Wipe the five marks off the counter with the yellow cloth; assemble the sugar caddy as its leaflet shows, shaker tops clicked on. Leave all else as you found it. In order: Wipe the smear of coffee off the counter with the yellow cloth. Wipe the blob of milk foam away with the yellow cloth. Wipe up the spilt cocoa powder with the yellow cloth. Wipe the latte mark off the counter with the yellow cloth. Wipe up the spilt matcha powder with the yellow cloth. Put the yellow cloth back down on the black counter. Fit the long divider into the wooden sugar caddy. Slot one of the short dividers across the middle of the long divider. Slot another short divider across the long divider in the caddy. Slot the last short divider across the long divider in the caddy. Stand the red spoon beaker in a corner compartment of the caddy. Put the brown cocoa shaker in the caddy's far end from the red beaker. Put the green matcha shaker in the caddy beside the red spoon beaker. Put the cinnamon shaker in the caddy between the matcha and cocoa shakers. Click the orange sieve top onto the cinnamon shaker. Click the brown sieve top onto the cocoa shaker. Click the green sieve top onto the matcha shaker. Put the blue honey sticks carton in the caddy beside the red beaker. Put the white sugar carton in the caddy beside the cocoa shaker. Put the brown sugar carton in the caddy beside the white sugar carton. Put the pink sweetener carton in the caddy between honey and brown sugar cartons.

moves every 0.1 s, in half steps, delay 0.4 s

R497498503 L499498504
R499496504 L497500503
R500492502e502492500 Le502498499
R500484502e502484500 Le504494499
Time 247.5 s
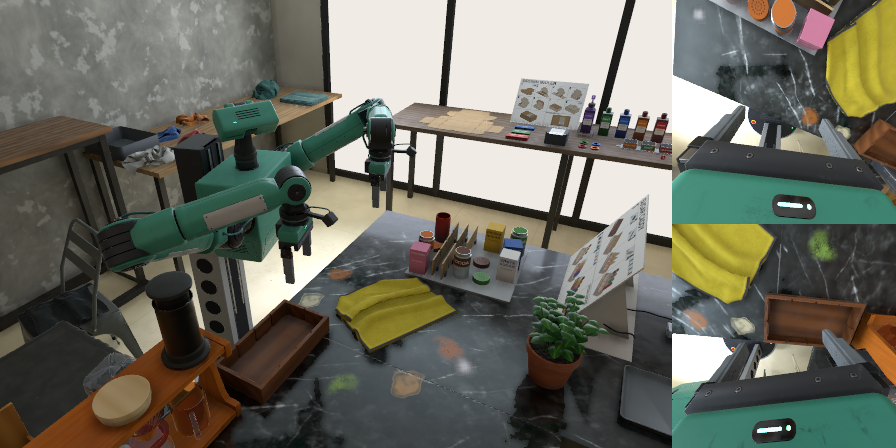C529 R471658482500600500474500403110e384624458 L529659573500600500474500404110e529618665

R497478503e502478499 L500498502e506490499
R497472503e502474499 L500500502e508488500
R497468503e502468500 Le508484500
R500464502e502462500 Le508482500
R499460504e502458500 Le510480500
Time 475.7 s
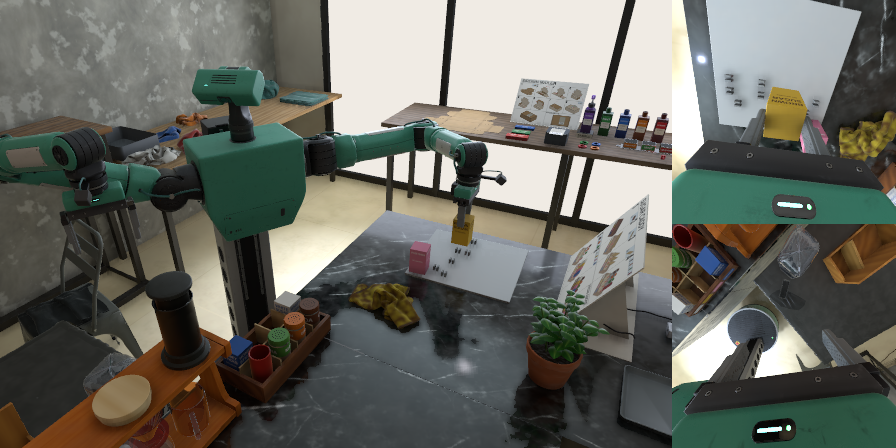C529 R371628465500600500413500450110e293595510 L590675561500600499450500414051e574635651

L402490445
L404492446
L402494445
L402496445
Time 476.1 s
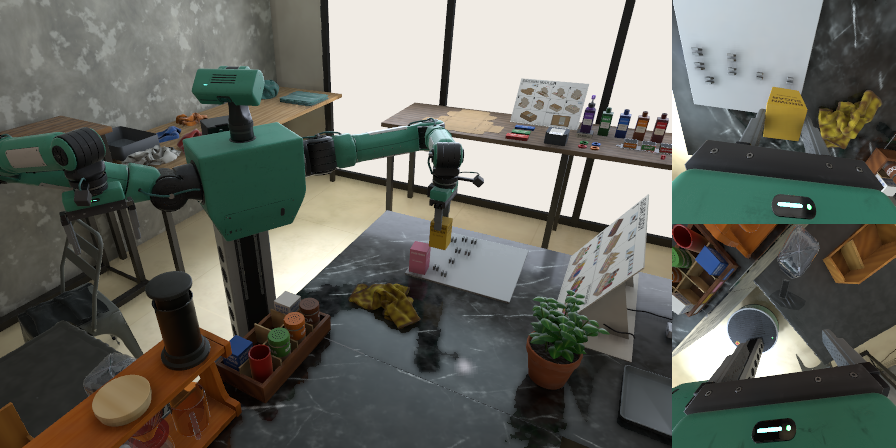C529 R371628465500600500413500450110e293595510 L570671549501600499450500414051e578631640

L402496445502502500500e500476399
L404496446e494474398
L403494443e489476394
L402494445e481476392
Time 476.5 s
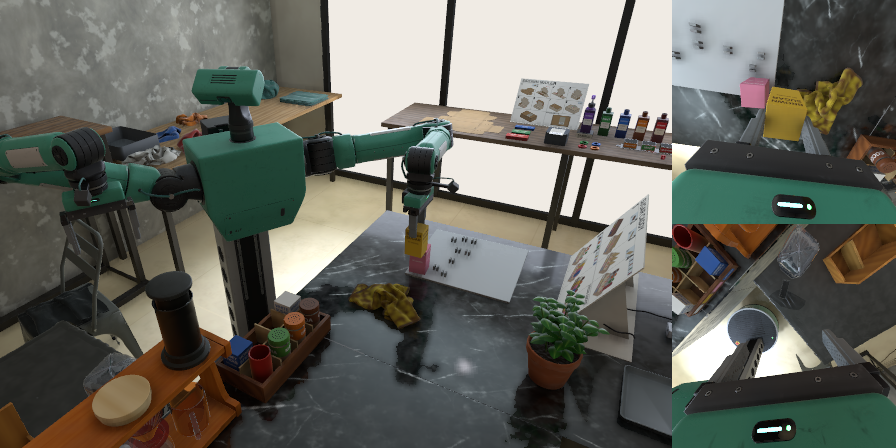C529 R371628465500600500413500450110e293595510 L550670537500600499450500414051e580627624

L402494445
L404496446
L404494446
L404494446
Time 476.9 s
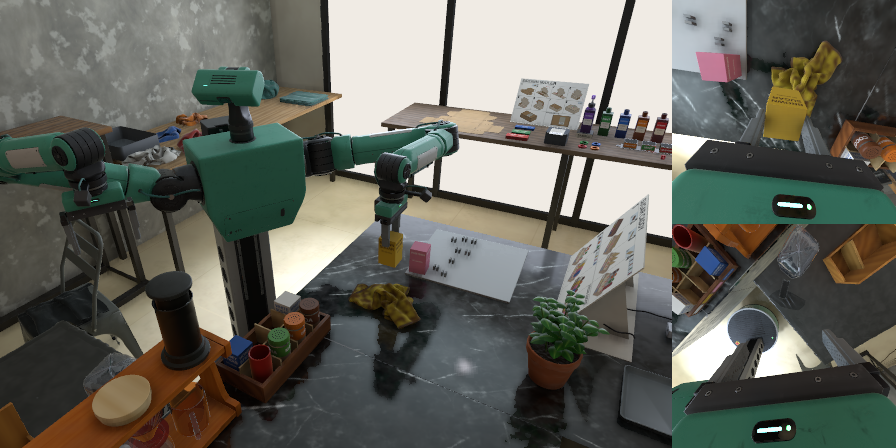C529 R371628465500600500413500450110e293595510 L530669525500600500449500414051e579622602

L402494445e449478399
L404496446
L404494446
L404496446
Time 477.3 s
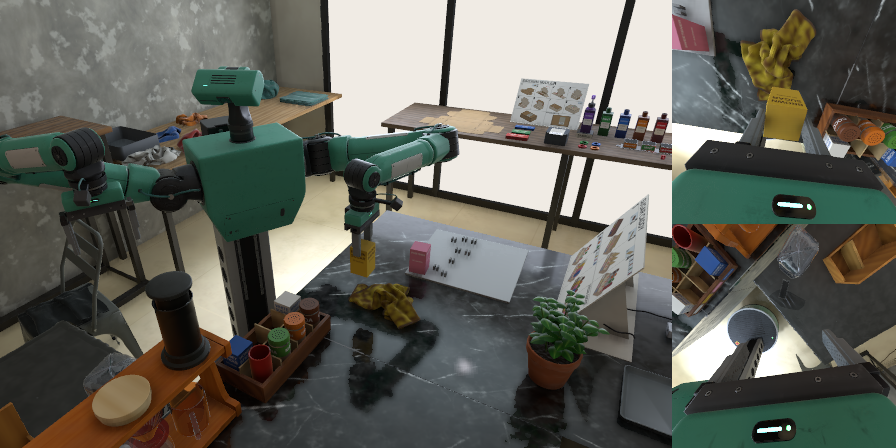C529 R371628465500600500413500450110e293595510 L510669513500600500449500414051e573618580

L404496446
L404496446
L404496446e418490424
L406498448
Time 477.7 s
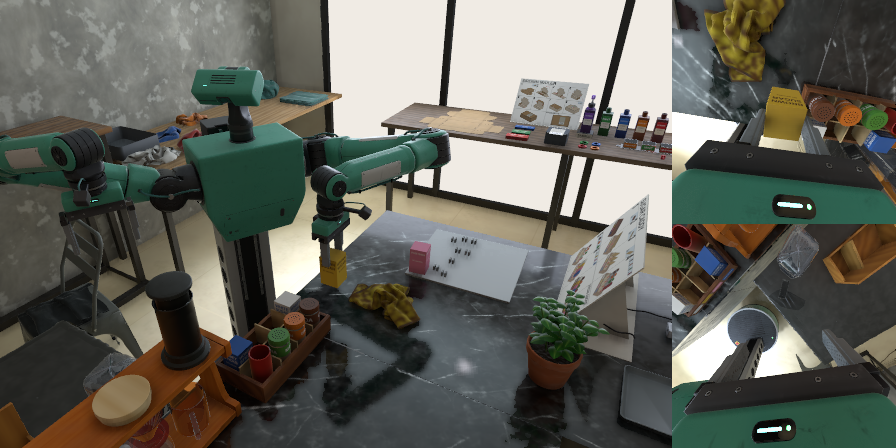C529 R371628465500600500413500450110e293595510 L490668500500600500449500414051e561614559

L410498449498502500500
L426500459
L444500470
L473500485
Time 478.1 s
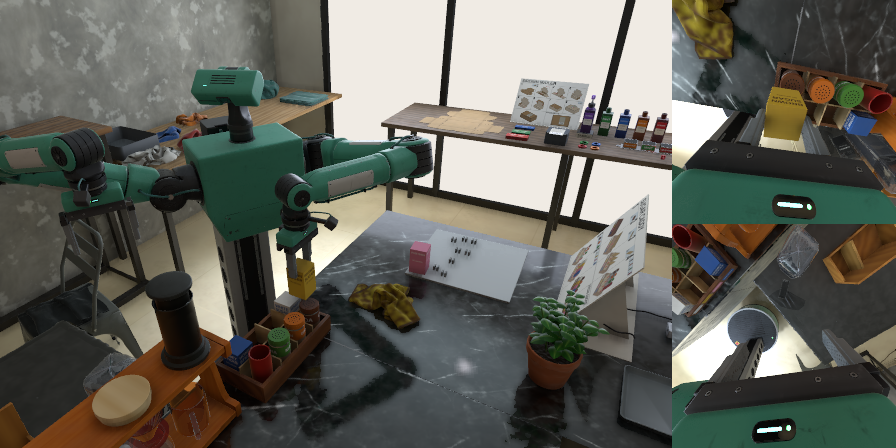C529 R371628464500600500413500450110e293595510 L469668488500600501449500414051e545613542

L493498496
hold
hold
hold
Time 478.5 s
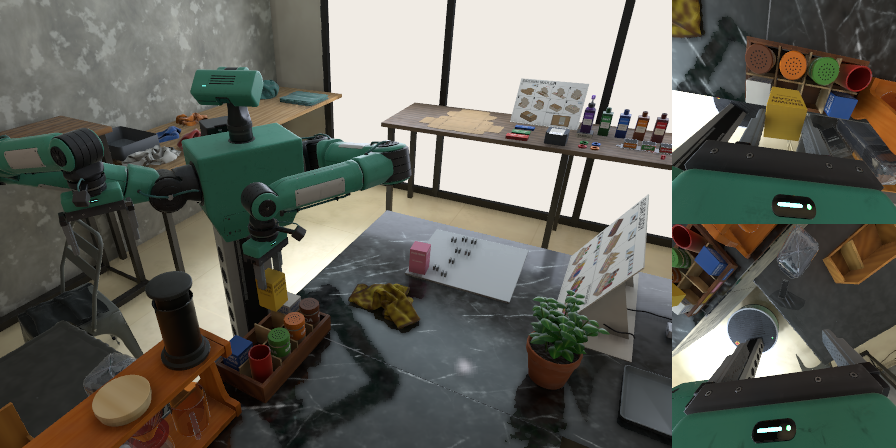C529 R371629464500600500413500450110e293595510 L453668479500600500448500415051e530612531

hold
L503498505
hold
L505496505
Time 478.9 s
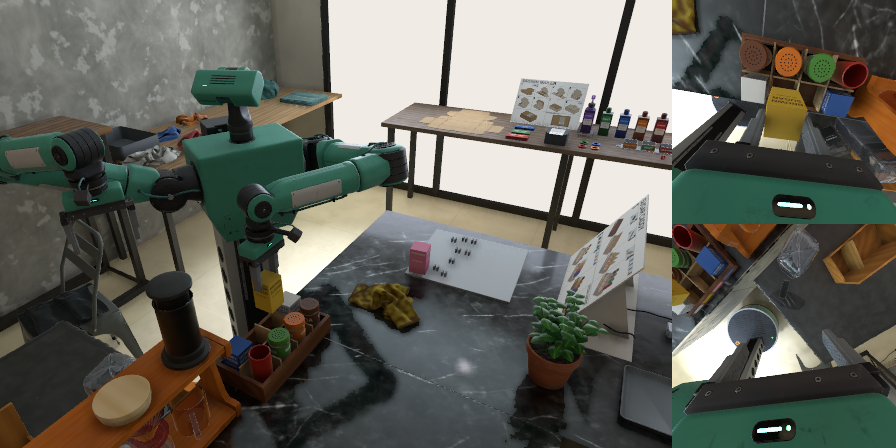C529 R371628465500600500413500450110e293595510 L452668478500600500448500414051e529612530

hold
hold
L499498504
L499508504
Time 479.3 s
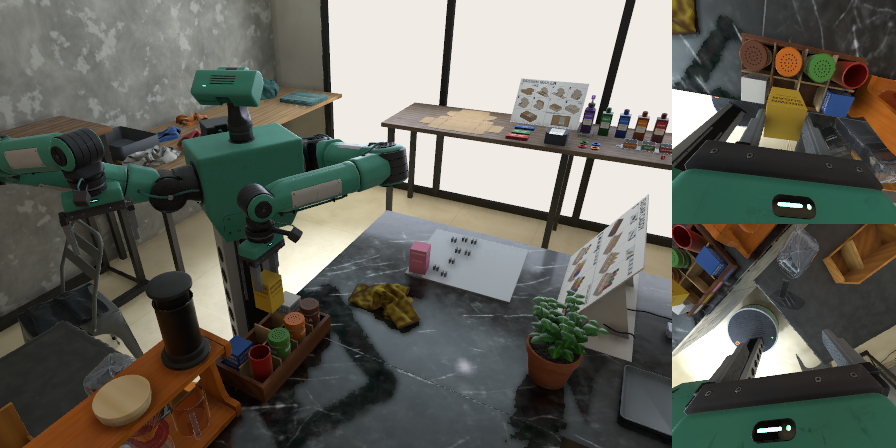C529 R371628465500600500413500450110e293595510 L452668478500600500448500415051e529612531

L501524506
L502544507
L503560505
L501572502
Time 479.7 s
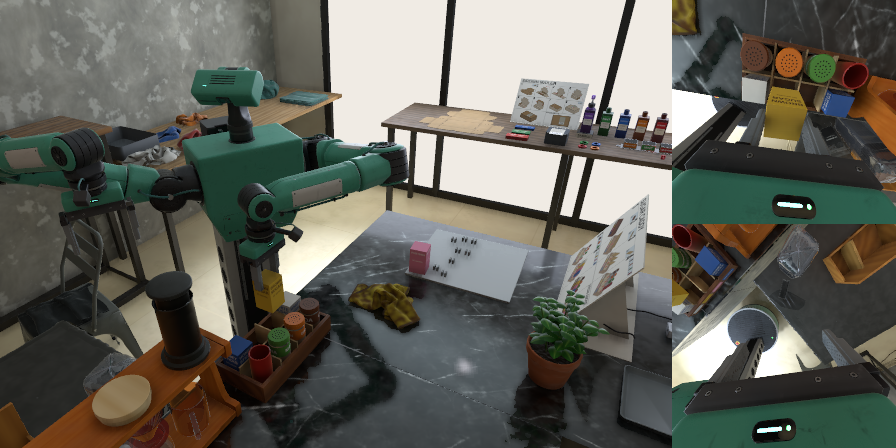C529 R371628465500600500413500450110e293595510 L452668478500600500448500415051e529612531

L500576502
L501570502
L501556502
L501542502
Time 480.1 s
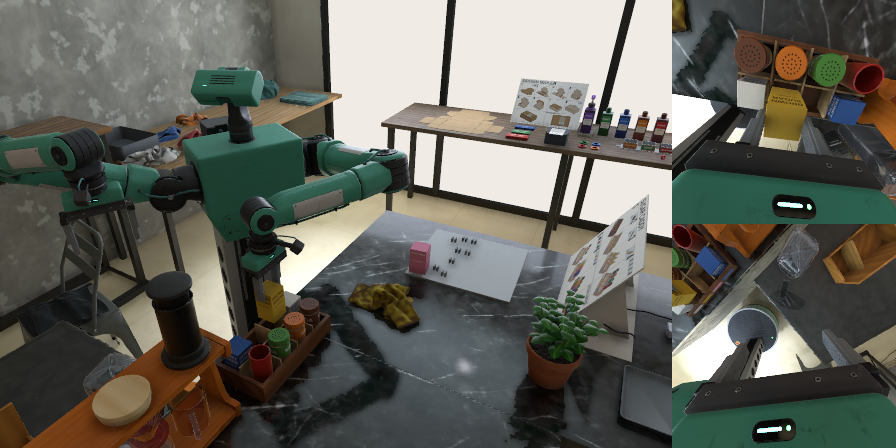C529 R371628465500600500413500450110e293595510 L453679479500600500448500414051e530617530

L499532504e495516495
L501520504e497506497
hold
hold
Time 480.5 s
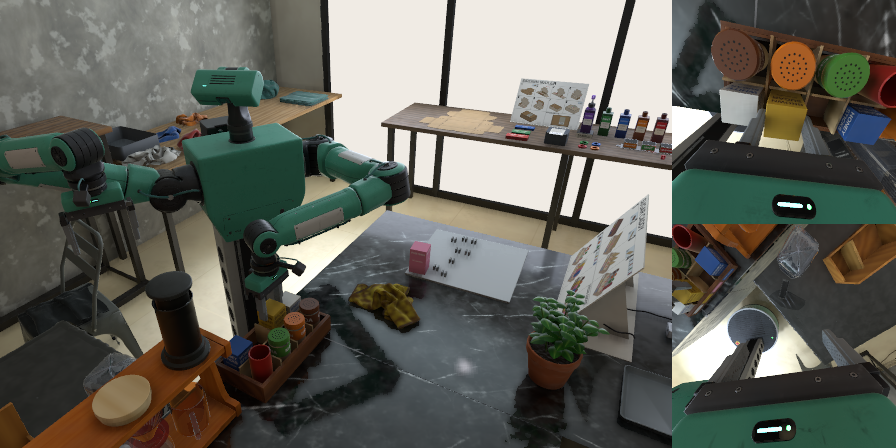C529 R371628464500600500413500450110e293595510 L453693479500600500448500415051e530625529

hold
L501500502500500500507
hold
L501500502
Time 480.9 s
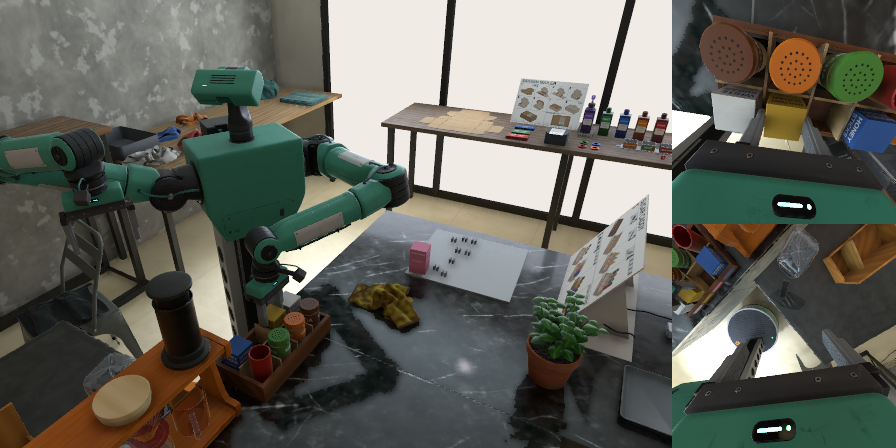C529 R371628465500600500413500450110e293595510 L453696479500600500448500415051e530626528

hold
L501494504
L501472504
L506448508500500500508
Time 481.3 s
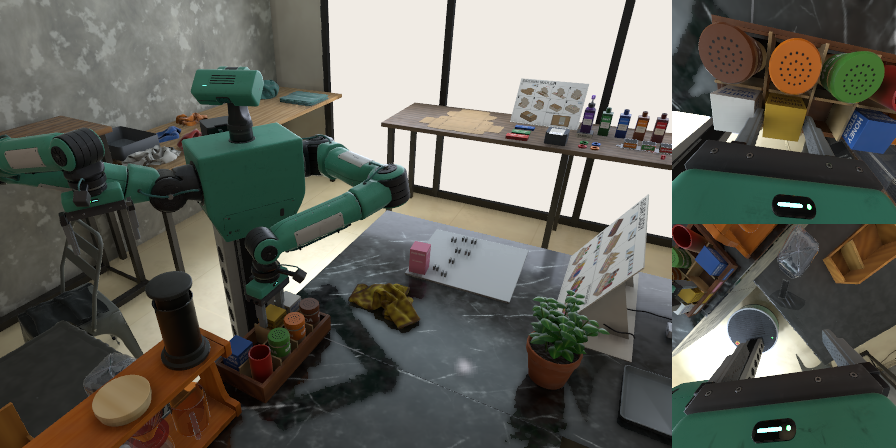C529 R371628464500600500413500450110e293595510 L453697479500600500448500415058e530627528

L531438524500498500500
L559446543
L580466559500498500500
L589486565500498500500
L593496568500496500500
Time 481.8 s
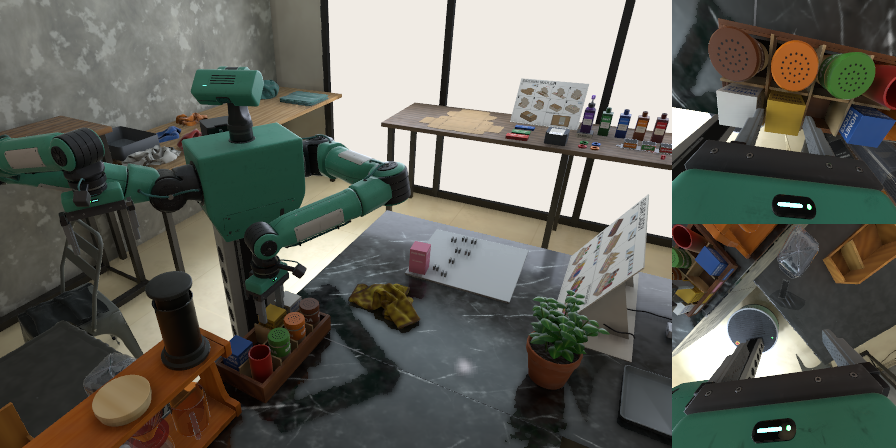C529 R371628464500600500413500450110e293595510 L453692479500600500448500415066e531624529

L591498566e578500577
L591500566502498500500e573498582
L591502567502498500500
L593502568502496500500
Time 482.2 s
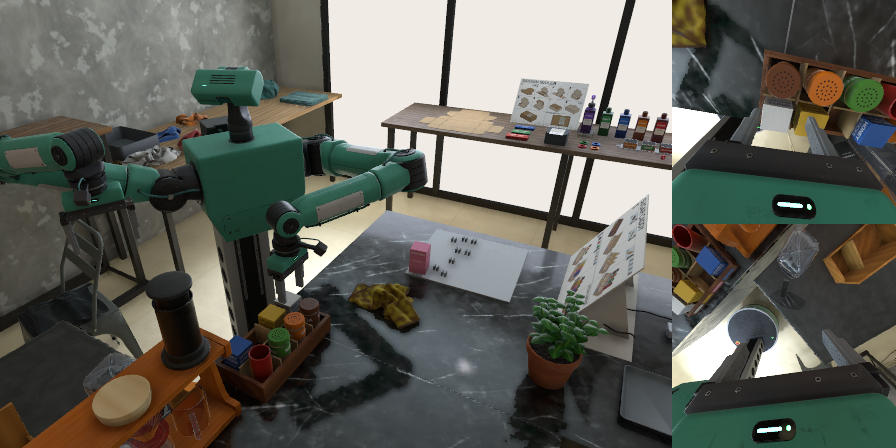C529 R371628465500600500413500450110e293595510 L467684489500600499449499414066e545620540

L591502567
L591502566500498498500
L591502566500498498500e549508605
L591502566500496500500e543508611
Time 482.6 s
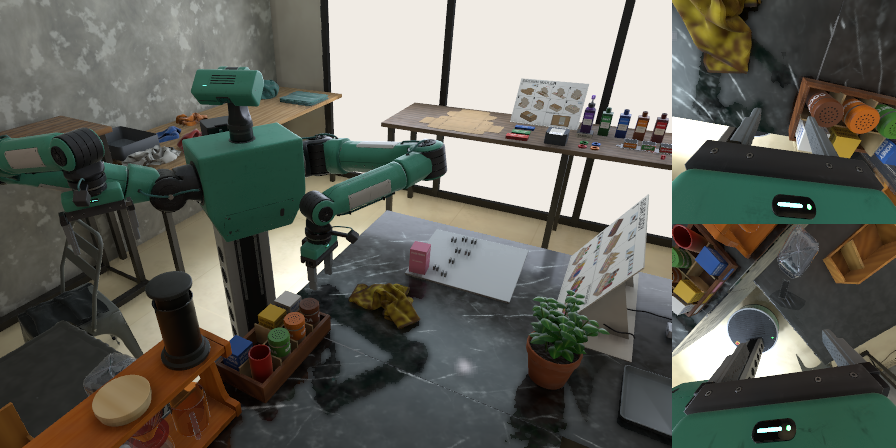C529 R371628465500600500413501450110e293595510 L486684503499600500451499413066e561620557

L591502567e536508616
L591502567500496500500
L591502567
L589502565
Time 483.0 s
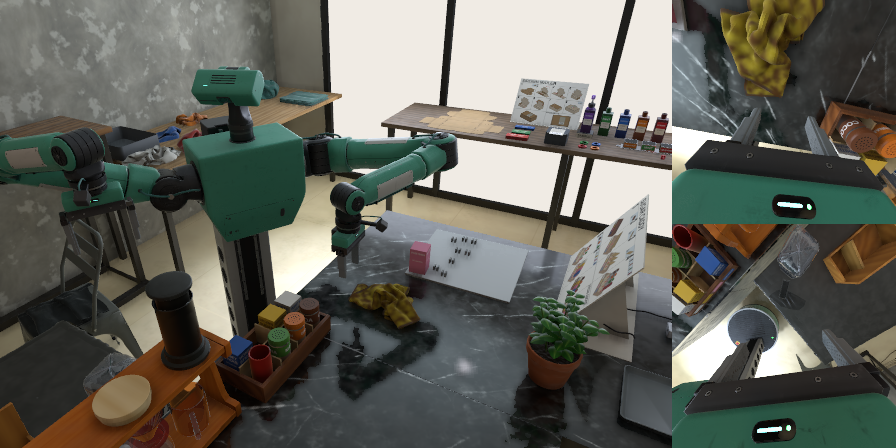C529 R371628465500600500413501450110e293595510 L505685516500600500453500412066e573622579

L589502565500498498500
L591502566500496498500
L591502567502496500500
L589502565
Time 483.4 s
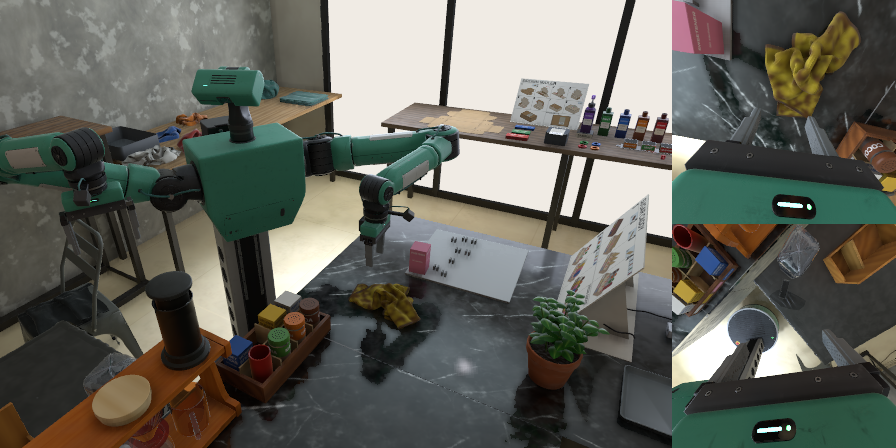C529 R371628465500600500413500450110e293595510 L524686530499600499455499411066e580625604

L586502562500498500500
L572502553
L550500539500498498500
L526500521500498498500
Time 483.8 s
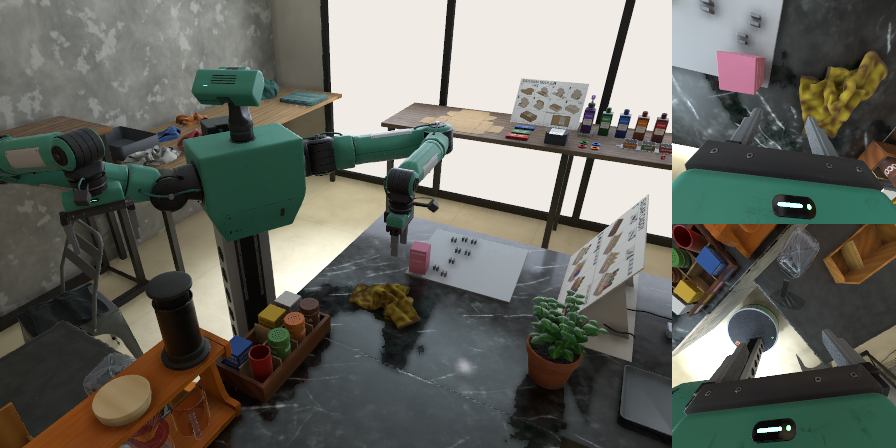C529 R371628465500600500413500450110e293595510 L543686543499600500457500410066e580630629

L509498506
hold
hold
hold
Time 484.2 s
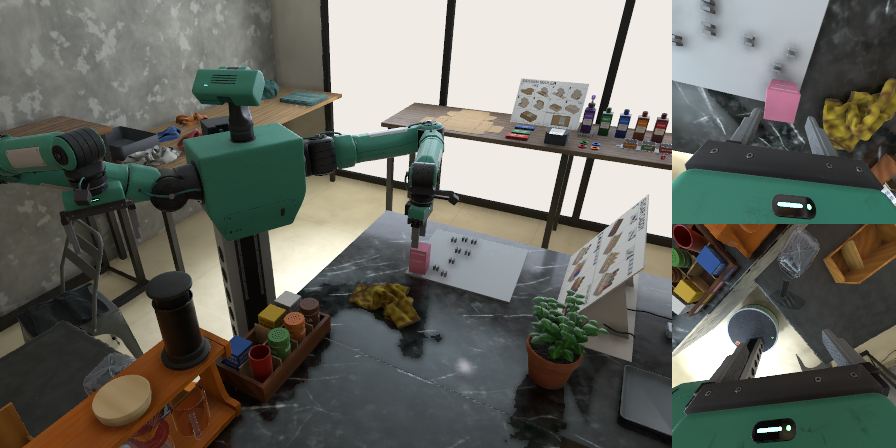C529 R371628465500600500413500450110e293595510 L558687554499600500458500409066e576634645

hold
L498500501
hold
hold
